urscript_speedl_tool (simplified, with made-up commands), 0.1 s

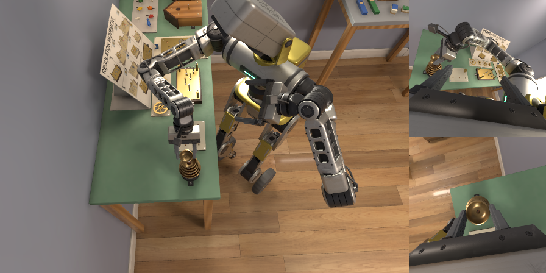R -78 946 421, 1 92 -40, -100 -1 -4, 51. L 116 712 500, -77 47 42, 28 -34 90, 110. Base. Camera 1118, -1 88 47, 100 1 0

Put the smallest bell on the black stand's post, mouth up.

right: speedl(in_tool([0.002, -0.011, 0.002, 0.01, -0.01, -0.06]), a=5)
right: rq_move(164)
left: speedl(in_tool([0.000, 0.000, 0.000, 0.00, 0.00, 0.00]), a=5)
left: rq_move(0)
set_base([0.000, 0.000, 0.00])
